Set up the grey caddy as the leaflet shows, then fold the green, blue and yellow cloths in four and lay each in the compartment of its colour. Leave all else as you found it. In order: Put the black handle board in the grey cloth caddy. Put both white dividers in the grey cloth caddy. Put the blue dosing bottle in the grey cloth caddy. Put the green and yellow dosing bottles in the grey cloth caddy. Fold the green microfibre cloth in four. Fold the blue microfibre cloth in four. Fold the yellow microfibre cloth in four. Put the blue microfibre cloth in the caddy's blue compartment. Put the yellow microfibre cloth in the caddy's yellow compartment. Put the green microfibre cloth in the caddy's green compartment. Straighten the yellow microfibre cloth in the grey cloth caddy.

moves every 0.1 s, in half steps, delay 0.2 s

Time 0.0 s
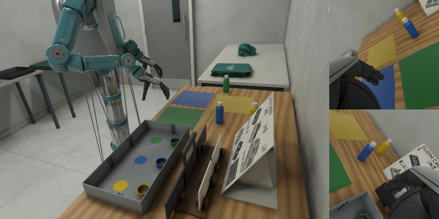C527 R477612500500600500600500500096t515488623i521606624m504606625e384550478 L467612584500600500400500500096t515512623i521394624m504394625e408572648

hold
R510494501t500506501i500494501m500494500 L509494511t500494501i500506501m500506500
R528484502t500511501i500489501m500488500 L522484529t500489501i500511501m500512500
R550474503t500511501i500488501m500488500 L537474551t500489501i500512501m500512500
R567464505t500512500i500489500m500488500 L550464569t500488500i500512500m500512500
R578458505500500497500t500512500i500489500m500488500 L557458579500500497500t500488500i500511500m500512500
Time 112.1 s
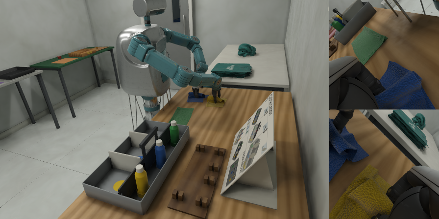C527 R573671600501600501543498590000t515532624i521546624m503546625e514599532 L541671623499600499543502590000t515473623i520459622m504458623e547589706

hold
Lt503470489
hold
R499496499 L499498501
R499472499 L499480501
R501438499 L500452500
R500408500e511450469 L499428499
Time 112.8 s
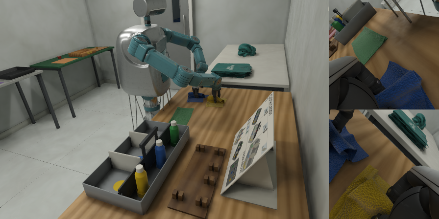C527 R573670600501600501543498590000t515532624i521546624m503546625e514599532 L541670623499600499543502590000t515472624i521458623m504457624e547589706

R499394499e513442469 L500414500
R499390499e512444473 L501410499
R503390497m503490494e509446479 L499410499
R508392491501498501500e509444481 L499410499
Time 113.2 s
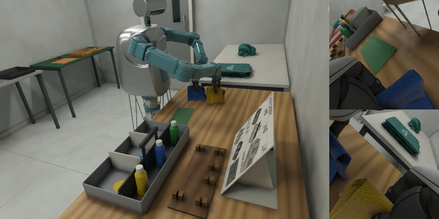C527 R573650600501600502543498590000t515533624i521547624m502546625e516590526 L541654623499600498543502590000t515472624i521458623m504457624e548582710

R514394483 L496410493500496500500
R518398473500498500500 L493412485500492500500
R523398467500496500500 L488414478501488501500e510450493
R526400467 L482418472501484501500e511448488
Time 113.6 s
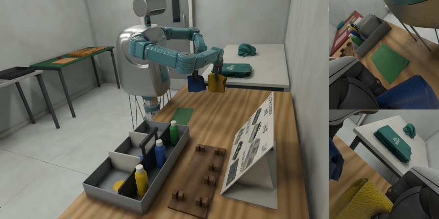C527 R575627597501600502542498591000t515533624i521547625m503546625e518578521 L540635622500600498541502591000t515472624i521458623m504457624e549572713

R526402467500498500500 L482422469500484500500e511454483
R525408468499498501500 L482428469500484500500e511458480
R521420473499498501500 L485440475500486500500e508464480
R515440481500498500500 L490456482499490501500e504476487
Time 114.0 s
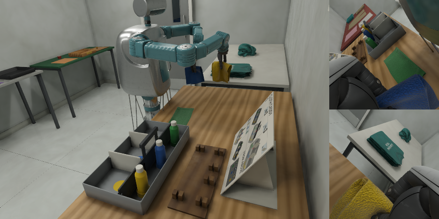C527 R579608591501600502540497592000t515533624i521547625m503546625e519568520 L537619617500600499532502595000t515472624i521458623m504457624e551561710

R508464488 L494476489499494501500e501482493
L498490496e500494497
R501498499
L500502500
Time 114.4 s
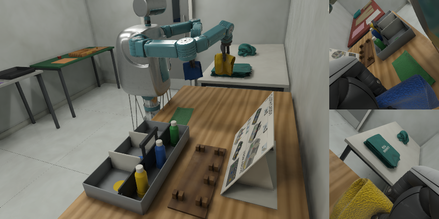C527 R583594586501600502539498592000t515533624i521547625m503546625e520561521 L535609613500600498525502597000t515472624i521458623m504457624e552555707

hold
hold
hold
hold
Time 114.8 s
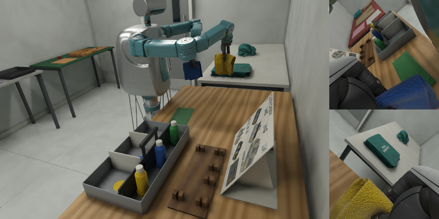C527 R583594586501600502539498592000t515533624i521547625m503546625e520561521 L535609612499600498525502597000t515472624i521458623m504457624e552555707

B499498500
B497492498
B494484496
B492476495
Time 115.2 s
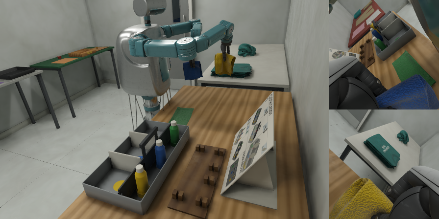C527 R583594586501600502539498592000t515533624i521547625m503546625e520561520 L535609612499600498525502597000t515472624i521457623m504457624e552555707

B489469493
B487463492
B485457490
B483451489
